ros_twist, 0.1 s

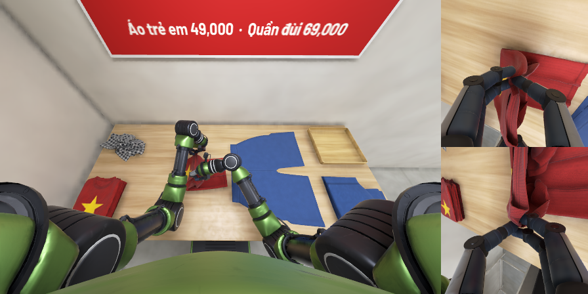R 377 123 964, 2 51 -86, 17 -85 -50, 0, tips 0 -3 140, 12 8 145, -12 0 143. L 527 144 962, 6 30 -95, 16 -94 -29, 0, tips 0 4 140, 12 -7 144, -12 -8 145. Base. Head 0 57. Camera 103 0 1678, 54 0 -84, 0 -100 0

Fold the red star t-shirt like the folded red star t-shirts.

right_twist: {linear: {x: 0.014, y: -0.081, z: -0.089}, angular: {x: 0.21, y: 0.15, z: 0.03}}
right_gripper: {position: 0.000}
right_thumb: {thumb_x: 0.000, thumb_y: 0.000, thumb_z: 0.000}
right_index: {index_x: 0.000, index_y: 0.000, index_z: 0.000}
right_middle: {middle_x: 0.000, middle_y: 0.000, middle_z: 0.000}
left_twist: {linear: {x: 0.014, y: -0.086, z: -0.095}, angular: {x: 0.28, y: 0.13, z: 0.03}}
left_gripper: {position: 0.000}
left_thumb: {thumb_x: 0.000, thumb_y: 0.000, thumb_z: 0.000}
left_index: {index_x: 0.000, index_y: 0.000, index_z: 0.000}
left_middle: {middle_x: 0.000, middle_y: 0.000, middle_z: 0.000}
cmd_vel: {linear: {x: 0.000, y: 0.000}, angular: {z: 0.00}}
head: {pan: 0.00, tilt: 0.00}
